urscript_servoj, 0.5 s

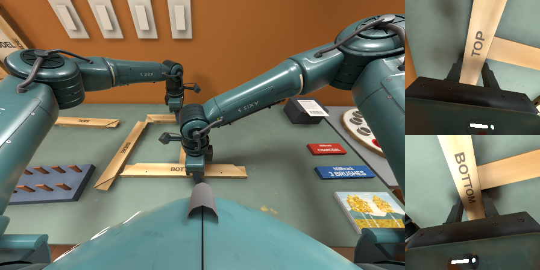R joints 106 9 -112 113 -82 66 10, 325 18 817, 0 0 -100, 100 -1 0, 42. L joints 98 13 -116 59 -70 74 -49, 588 104 818, 1 0 -100, -100 0 -1, 43. Torso joints 290. Base. Head 0 47. Camera 108 0 1217, 68 0 -73, 0 -100 0
servoj([1.8581, 0.1501, -1.9616, 1.9666, -1.4256, 1.1468, 0.1731]) # right
rq_move(158) # right
servoj([1.7190, 0.2243, -2.0294, 1.0222, -1.2177, 1.2850, -0.8549]) # left
rq_move(156) # left
set_torso([0.290])
set_base([0.000, 0.000, 0.0000])
set_head([0.0001, 0.8218])

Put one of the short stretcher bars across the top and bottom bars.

servoj([1.8542, 0.1503, -1.9668, 1.9575, -1.4300, 1.1442, 0.1859]) # right
rq_move(117) # right
servoj([1.7177, 0.2262, -2.0305, 1.0301, -1.2154, 1.2861, -0.8504]) # left
rq_move(117) # left
